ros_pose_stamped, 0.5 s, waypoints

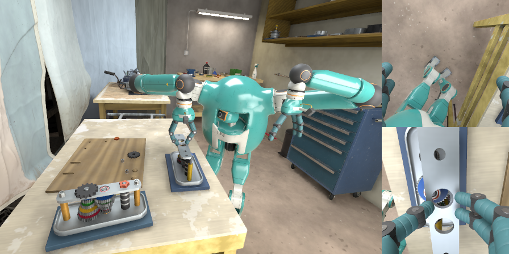R 460 -164 152, 0 0 -100, 48 -88 0, 25, tips 0 -23 146, 12 20 146, -12 20 147. L 358 231 218, 0 1 -100, 69 -73 0, 126, tips 0 75 145, 12 -74 147, -12 -74 147. Base. Camera 1170 75 503, -90 -26 -36, -30 95 7
right_pose: {position: {x: 0.4604, y: -0.1638, z: 0.1517}, orientation: {x: 0.968, y: 0.249, z: 0.001, w: 0.001}}
right_gripper: {position: 0.0253}
right_thumb: {thumb_x: 0.0000, thumb_y: -0.0228, thumb_z: 0.1457}
right_index: {index_x: 0.0115, index_y: 0.0198, index_z: 0.1464}
right_middle: {middle_x: -0.0115, middle_y: 0.0195, middle_z: 0.1469}
left_pose: {position: {x: 0.3583, y: 0.2306, z: 0.2175}, orientation: {x: -0.929, y: -0.369, z: -0.001, w: 0.002}}
left_gripper: {position: 0.1261}
left_thumb: {thumb_x: 0.0000, thumb_y: 0.0751, thumb_z: 0.1454}
left_index: {index_x: 0.0115, index_y: -0.0741, index_z: 0.1465}
left_middle: {middle_x: -0.0115, middle_y: -0.0741, middle_z: 0.1465}
base: {forward: 0.0000, left: 0.0000, turn_left: 0.000}

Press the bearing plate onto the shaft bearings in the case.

right_pose: {position: {x: 0.4509, y: -0.1488, z: 0.1520}, orientation: {x: 0.968, y: 0.252, z: -0.005, w: -0.002}}
right_gripper: {position: 0.0106}
right_thumb: {thumb_x: 0.0000, thumb_y: -0.0007, thumb_z: 0.1367}
right_index: {index_x: 0.0115, index_y: 0.0051, index_z: 0.1412}
right_middle: {middle_x: -0.0115, middle_y: 0.0038, middle_z: 0.1409}
left_pose: {position: {x: 0.3585, y: 0.2301, z: 0.2173}, orientation: {x: -0.929, y: -0.371, z: -0.002, w: 0.002}}
base: {forward: 0.0007, left: 0.0003, turn_left: 0.000}
